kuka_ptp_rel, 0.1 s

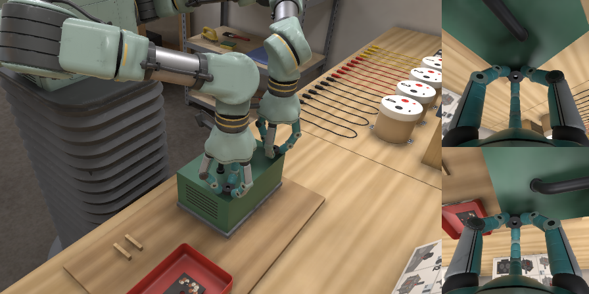R joints 109 9 -119 78 -89 83 165, 555 -33 140, 0 0 -100, 64 77 0, 21, tips 0 -20 146, 15 9 146, -16 10 146. L joints 106 25 -113 86 -101 90 -165, 553 136 139, -1 0 -100, -97 25 1, 22, tips 0 19 146, 15 -10 146, -17 -10 146. Torso joints 333. Base. Camera 869 -458 632, -50 63 -60, 77 63 2

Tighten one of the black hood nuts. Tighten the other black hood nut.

R: PTP_REL {A1 -0.04, A2 -0.04, A3 0.05, A4 -0.15, A5 -0.02, A6 0.19, A7 -7.78}
R: GRIP(24.2)
R: SET_thumb({thumb_x 0.0, thumb_y -1.4, thumb_z 0.3})
R: SET_index({index_x 1.3, index_y 1.1, index_z 0.1})
R: SET_middle({middle_x -1.2, middle_y 1.3, middle_z 0.2})
L: PTP_REL {A1 -0.04, A2 0.06, A3 0.18, A4 0.31, A5 -0.74, A6 0.28, A7 7.79}
L: GRIP(24.5)
L: SET_thumb({thumb_x 0.0, thumb_y 1.4, thumb_z 0.3})
L: SET_index({index_x 1.2, index_y -1.1, index_z 0.1})
L: SET_middle({middle_x -1.4, middle_y -1.2, middle_z 0.2})
